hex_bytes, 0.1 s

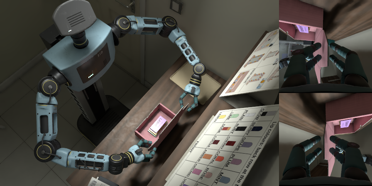R 40 1154 290, 71 54 46, -53 -2 85, 21, tips 19 -19 131, 19 18 130, -19 18 130, -19 -18 130. L 240 1154 511, -33 53 -78, 93 2 -38, 20, tips 19 18 131, 19 -18 130, -19 -19 130, -19 19 130. Base. Camera 2151, -1 89 46, 100 1 0

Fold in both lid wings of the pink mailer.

8008167FC800800800DF280080F8008008008008007F17FF80080F7FF8007D27F8800800800E308007ED80080081080680080E806800800800800800800
